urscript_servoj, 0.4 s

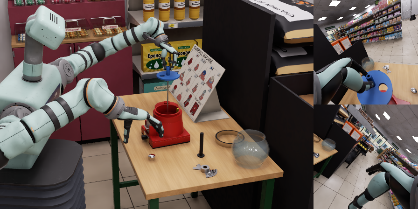R joints 47 105 -8 121 115 -73 58, 469 -306 411, 19 12 -97, 96 16 21, 81, tips 13 -10 103, 18 89 104, 3 90 105. L joints 37 84 0 79 143 -96 20, 504 440 340, -7 -41 -91, -93 35 -8, 5, tips 13 -27 104, 13 -51 105, 6 -37 56. Torso joints 206. Base. Camera 590 -1439 1037, -7 90 -42, 100 7 0
servoj([0.8264, 1.8277, -0.1397, 2.1041, 2.0006, -1.2700, 1.0120]) # right
rq_move(0) # right
set_thumb([0.013, -0.010, 0.103]) # right
set_index([0.018, 0.089, 0.104]) # right
set_middle([0.003, 0.090, 0.105]) # right
servoj([0.6468, 1.4732, 0.0052, 1.3873, 2.5013, -1.6726, 0.3467]) # left
rq_move(241) # left
set_thumb([0.013, -0.027, 0.104]) # left
set_index([0.013, -0.051, 0.105]) # left
set_middle([0.006, -0.037, 0.056]) # left
set_torso([0.206])
set_base([0.000, 0.000, 0.0000])

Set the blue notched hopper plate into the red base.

servoj([0.6212, 1.4625, 0.0159, 1.3960, 2.4869, -1.6559, 0.3318]) # left
rq_move(255) # left
set_thumb([0.013, -0.031, 0.103]) # left
set_index([0.013, -0.047, 0.104]) # left
set_base([0.000, 0.000, -0.0004])
